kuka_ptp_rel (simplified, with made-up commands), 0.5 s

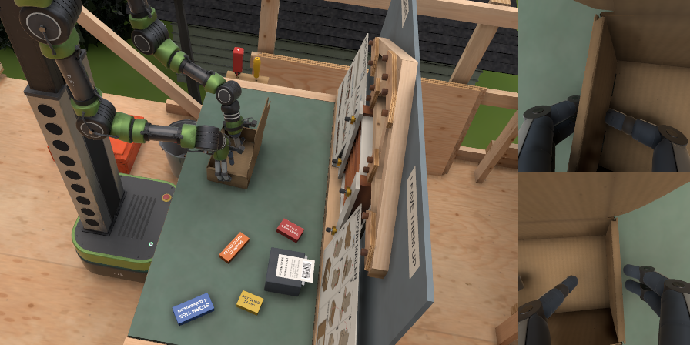R joints -5 -1 90 35 -73 87, 515 -135 78, 25 -9 -96, -6 -100 8, 64, tips 0 -45 145, 12 35 143, -12 36 143. L joints -20 7 72 21 -58 95, 537 70 25, 29 27 -92, 2 -96 -27, 3, tips 0 9 124, 12 -11 128, -12 -12 128. Torso joints 835. Base. Camera 703 -1162 1472, -5 60 -80, 98 16 6

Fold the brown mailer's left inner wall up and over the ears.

R: PTP_REL {A1 10.94, A2 -11.07, A3 10.26, A4 11.31, A5 -3.35, A6 -31.48}
R: GRIP(119.4)
R: SET_thumb({thumb_x 0.0, thumb_y -23.1, thumb_z 1.2})
R: SET_index({index_x 0.0, index_y 31.2, index_z 1.6})
R: SET_middle({middle_x 0.0, middle_y 29.7, middle_z 2.8})
L: PTP_REL {A1 0.04, A2 0.04, A3 -0.10, A4 0.04, A5 0.03, A6 -0.06}
L: GRIP(0.4)
